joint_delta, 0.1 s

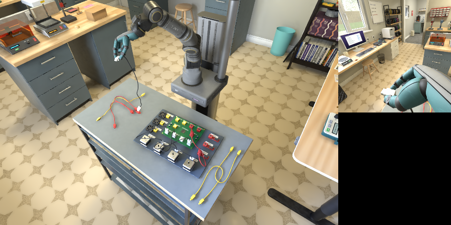R joints -41 40 -101 41 -135 -81 -102, 584 -15 1318, 70 21 -68, 18 -98 -12, 4, tips 13 29 104, 12 55 106, 5 37 53. Torso joints 508. Base. Camera 1014 614 1758, -51 -45 -73, -62 78 -5

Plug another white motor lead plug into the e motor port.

R500500500500500500500496t501509497i502490497m500500500 B500500500
